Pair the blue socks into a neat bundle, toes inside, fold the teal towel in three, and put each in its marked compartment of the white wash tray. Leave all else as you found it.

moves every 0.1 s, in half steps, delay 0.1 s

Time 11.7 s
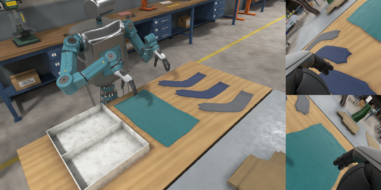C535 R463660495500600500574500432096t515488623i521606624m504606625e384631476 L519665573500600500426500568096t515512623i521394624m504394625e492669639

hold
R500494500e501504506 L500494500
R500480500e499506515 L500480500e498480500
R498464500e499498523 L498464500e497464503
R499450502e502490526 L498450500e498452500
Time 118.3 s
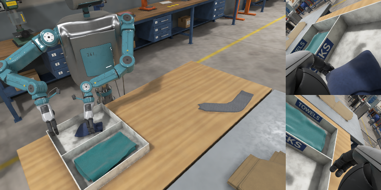C535 R372666427500600500541500409059t515510625i521584626m504584625e299608486 L408689453500600500480500598096t515509624i521399626m504397625e464625516

Li500510499m500512500
Lt500493499i500508499m500505500
Li500503500m500505500
Lt500492500i500504500
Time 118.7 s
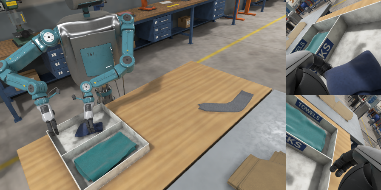C535 R372666427500600500541500409059t515510625i521584626m504584625e299608486 L408689453500600500480500598069t515495624i521411625m504410625e464625516

Lt501479499i500512500m500508499
Lt502468495i500520498m500511498
Lt503461489i499527495m500516497
Lt503467487i499525493m500518497
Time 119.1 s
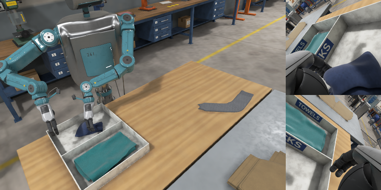C535 R372666427500600500541500409059t515510625i521584626m504584625e299608486 L408689453500600500480500598031t517470622i521427624m504420624e464625516

Lt502478491i500519495m500516498
Lt500491498i500511497
Lt499497501i500508499m500504501
Lt499501502i500506500m500501502
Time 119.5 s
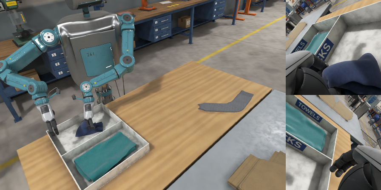C535 R372666427500600500541500409059t515510625i521584626m504584625e299608486 L408689453500600500480500598001t518454618i521438623m504437622e464625516

Lt499505503i500504500m500500502
Lt499505503i500502500
L504492501t499505502i500501500
L513482503t499504502i500500501m500500501
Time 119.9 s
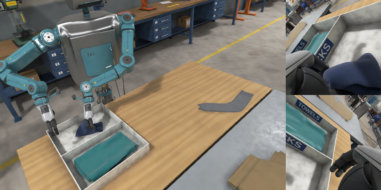C535 R372666427500600500541500409059t515510625i521584626m504584625e299608486 L408689453500600500480500598007t516460622i521439624m504438624e464625516

L520484507t499504501i500499501
L527492510
L527500510t500502501
L527506508i500499500
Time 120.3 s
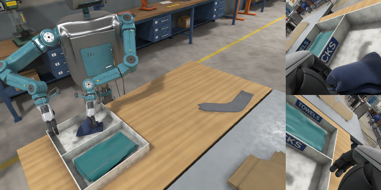C535 R372666427500600500541500409059t515510625i521584626m504584625e299608486 L413686455500600500480500598011t515464623i521439625m504438625e470625516

L525512508t500501501e520514514
L521516509e514518517
L512512505t500508500i500496500m500496500e507514511
Lt500512500i500491500m500491500
